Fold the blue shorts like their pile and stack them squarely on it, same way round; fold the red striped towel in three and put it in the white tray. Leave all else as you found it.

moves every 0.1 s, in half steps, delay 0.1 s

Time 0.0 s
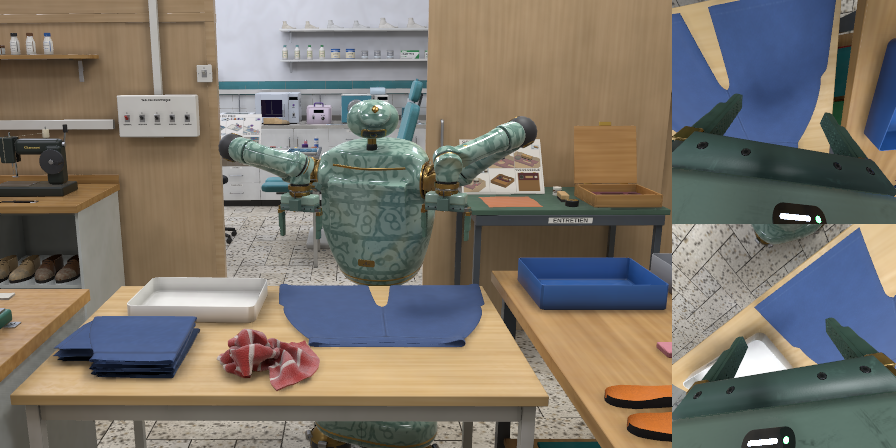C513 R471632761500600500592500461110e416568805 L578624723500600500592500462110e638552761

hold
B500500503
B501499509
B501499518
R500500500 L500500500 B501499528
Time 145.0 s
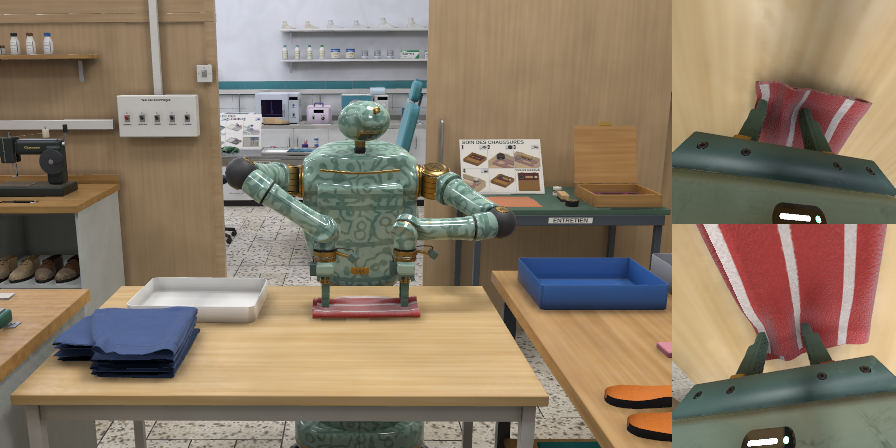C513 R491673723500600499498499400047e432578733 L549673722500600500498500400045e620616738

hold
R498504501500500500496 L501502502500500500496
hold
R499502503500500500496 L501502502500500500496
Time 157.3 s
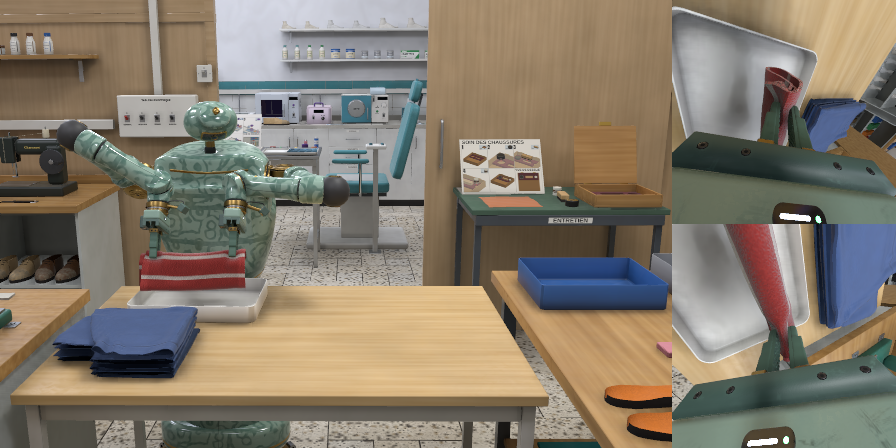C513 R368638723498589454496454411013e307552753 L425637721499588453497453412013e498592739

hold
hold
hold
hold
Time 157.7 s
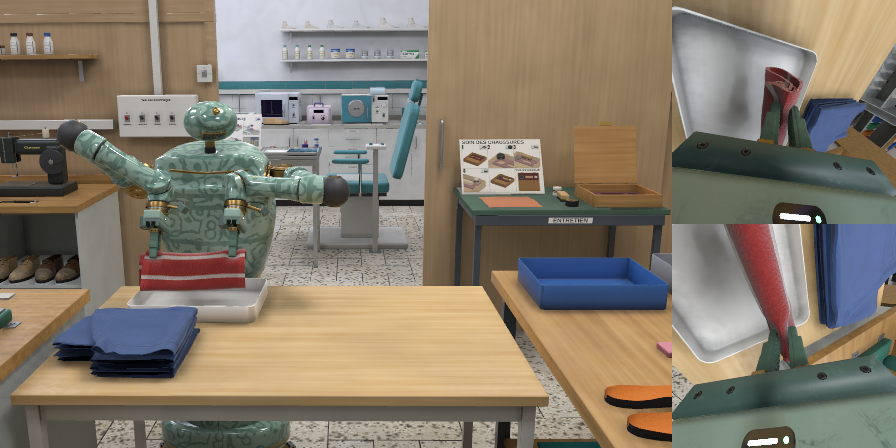C513 R368638723498589454496454411013e307552753 L425637721499588453497453412013e498592739

hold
hold
R502502486 L504502485
R506504471502500499500 L505506469502500499500
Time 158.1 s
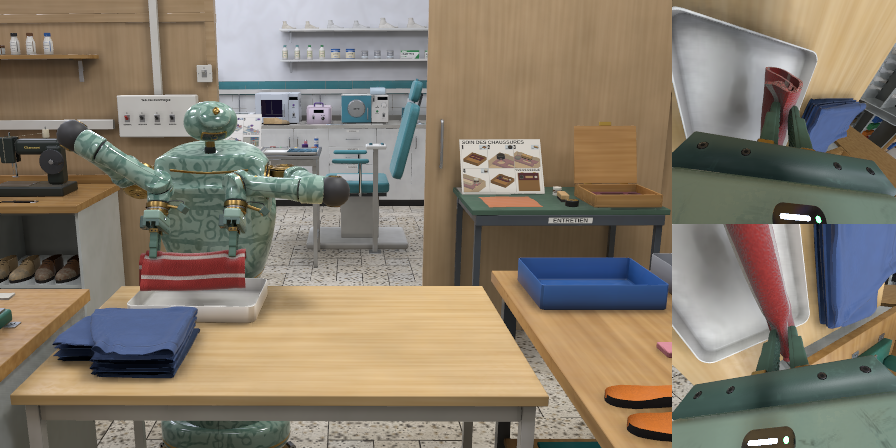C513 R368638722498589454496454411013e307553753 L425637720499588453497453412013e498593740

R508508465 L506510462
R508512465502500499500 L507512463502502499500
R507514468502500499500 L507514468502502499500
R506518471502500499500 L505518469504502500500
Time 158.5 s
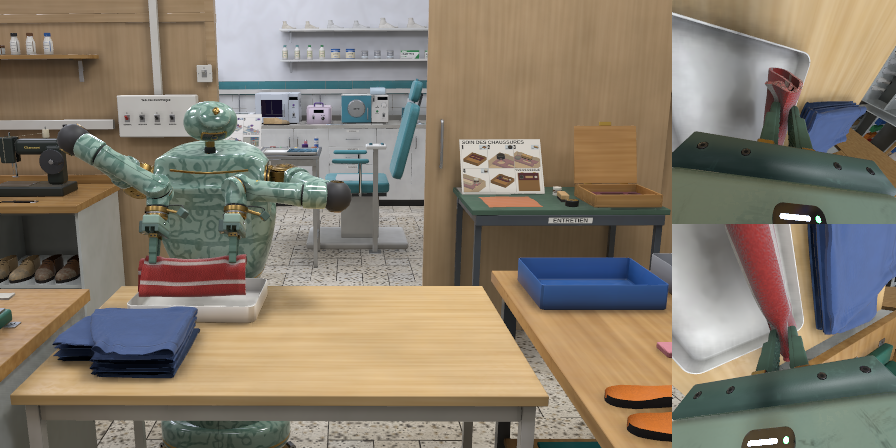C513 R369640715499590456496456410013e308555751 L427640713499589455496455411013e499596740

R503522474504500498500 L504522471
R502528477504500500500 L501528475504500498500
R502536481506500499500 L500538480506500499500
R500546487506500499500 L499546485507500501500
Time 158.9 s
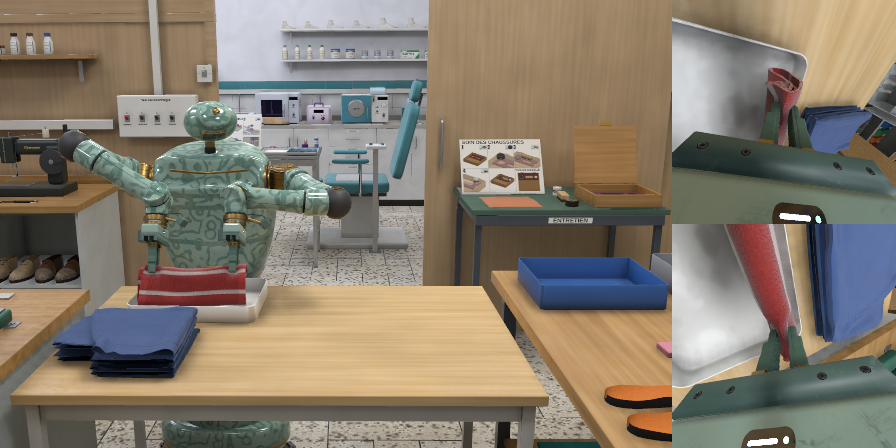C513 R370646709499591459496459409013e309560748 L427646707500591458496458409013e499601740

R498550496511500499500 L500550496509500500500
R500548509513500500500 L500548509513502500500
R501544526518500500500 L499544527518502500500
R501540539520500500500 L502540541520500500500
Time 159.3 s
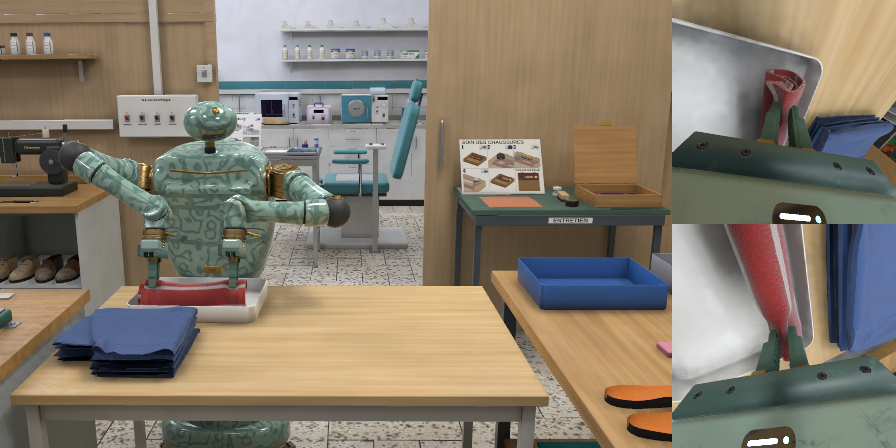C513 R370656709499594467496467406013e311567743 L427657707499594467495467406013e499608741

R500534547520500500500 L502534546520500500500
R500528547520500500500 L500526547520500500500
R500520547520500500500 L500520547520500500500
R500516547518500500500 L500516547520500500500
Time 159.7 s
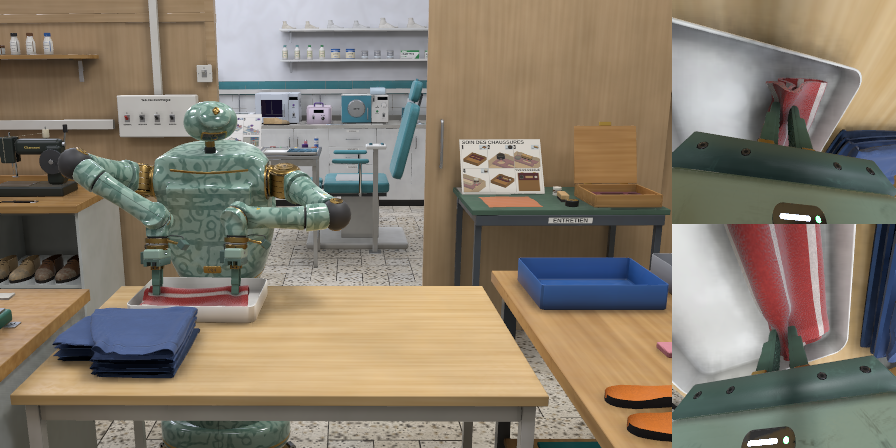C513 R370664720500598483496483402013e310572741 L428664717500598482495482402012e499610741

R500512542516500501500e501504497 L501512544518500500500e502510504
R499508540515500499500e502504499 L501510539517500499500
R501506539517500499505 L500506538515500499500
R499504536515500499500 L499504536515500499500
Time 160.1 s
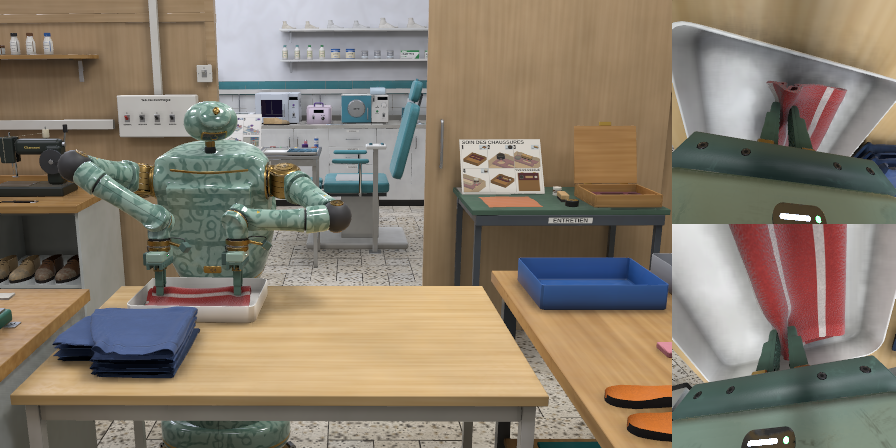C513 R370666729500600494496494400012e310574741 L428666726500600494495494400012e499612742

R500502522509500500500 L500502524
L502500508504500500500
L501498502
hold
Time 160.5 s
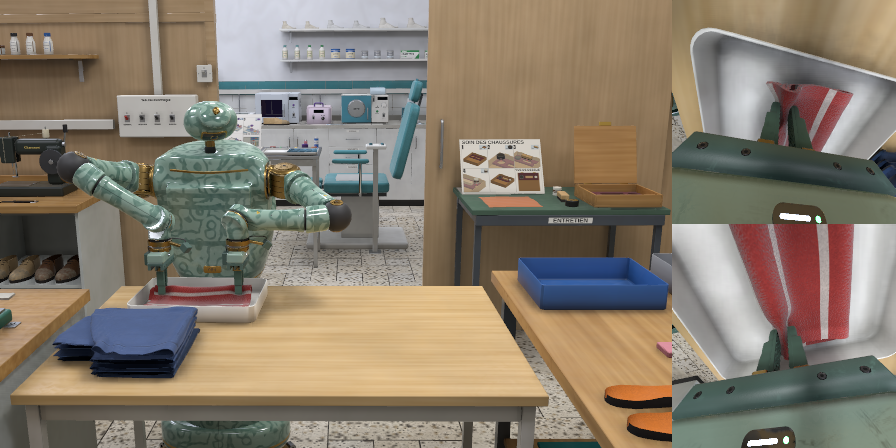C513 R370667731500600498496498400012e310574741 L428667729500600499495499400012e500611742

hold
hold
R499500503509502500500 L501500502506500499500
R500500504515502499500 L499500503513500500500
R499500503518500500500 L499500503518500500500
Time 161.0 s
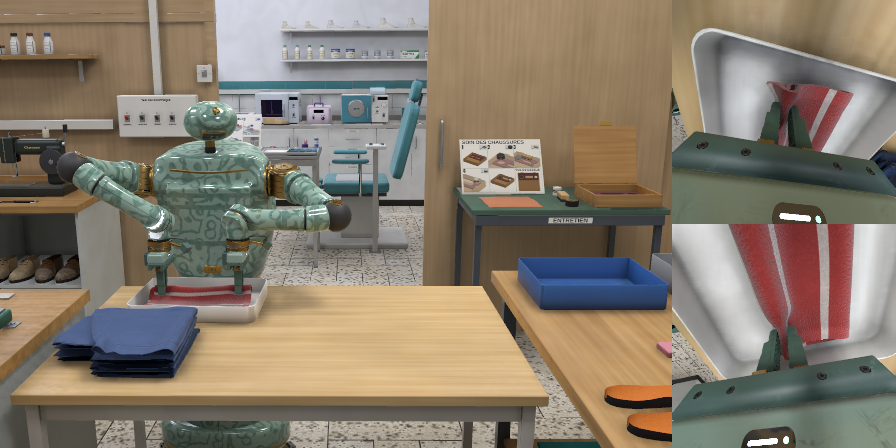C513 R370667732500600500495500400012e309575741 L428667729500600500495500400012e499611742

R499500503520500500500 L500500504520500500505
R502502504521500499500 L500502504521500499500
R501504502521500499500 L501504502521500499500
R501508497516500501500 L501508497516500501500
